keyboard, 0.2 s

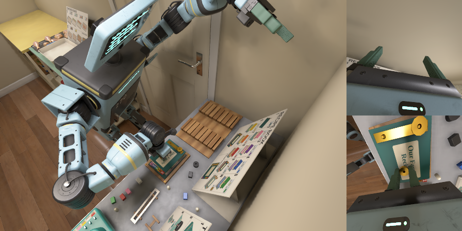R -145 755 378, -1 100 0, 73 1 -68, 22. L 231 224 417, 45 34 -83, -63 -54 -56, 110. Base. Camera 811, -9 77 63, 99 12 0

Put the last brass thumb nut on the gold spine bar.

R> r7 x22
